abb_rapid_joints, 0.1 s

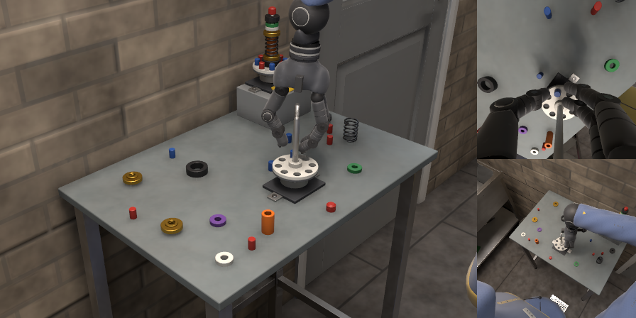R joints 118 24 -113 123 -62 14 -20, 598 13 89, 2 9 -100, -88 -47 -6, 23, tips 0 -24 176, 15 22 178, -15 21 177. Torso joints 591. Camera -57 929 686, 58 -65 -50, -75 -66 -1
MoveAbsJ [118.5,23.8,-112.6,123.0,-61.9,14.4,-19.8], vmax, fine, tool0;
g_MoveTo 22.8;
Set_thumb [0.0,-23.6,176.2];
Set_index [15.2,22.3,177.9];
Set_middle [-15.2,21.0,177.3];
Set_torso [590.7];

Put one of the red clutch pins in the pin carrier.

MoveAbsJ [119.9,25.1,-112.6,123.5,-62.3,15.6,-17.9], vmax, fine, tool0;
g_MoveTo 23.9;
Set_thumb [0.0,-23.8,176.2];
Set_index [15.2,22.6,178.0];
Set_middle [-15.2,22.6,177.9];
